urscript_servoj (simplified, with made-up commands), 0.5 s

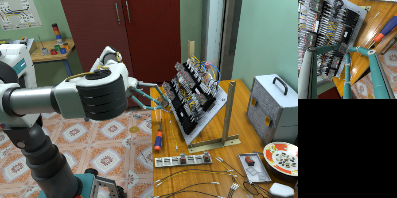R joints 101 13 -99 115 -138 91 108, 572 84 123, 75 3 -66, -66 6 -75, 19, tips 0 -30 200, 7 5 201, -7 5 201. Torso joints 262. Base. Camera 563 -655 672, -4 82 -57, 99 -2 -11
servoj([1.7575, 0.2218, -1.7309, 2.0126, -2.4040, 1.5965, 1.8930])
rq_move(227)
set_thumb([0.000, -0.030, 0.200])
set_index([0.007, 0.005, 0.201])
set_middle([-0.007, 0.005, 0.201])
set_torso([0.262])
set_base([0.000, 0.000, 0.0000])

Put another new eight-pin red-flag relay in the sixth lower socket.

servoj([1.7485, 0.1033, -1.7668, 1.9336, -2.4953, 1.5450, 1.7932])
rq_move(248)
set_thumb([0.000, -0.017, 0.197])
set_index([0.000, -0.004, 0.197])
set_middle([0.000, -0.004, 0.197])
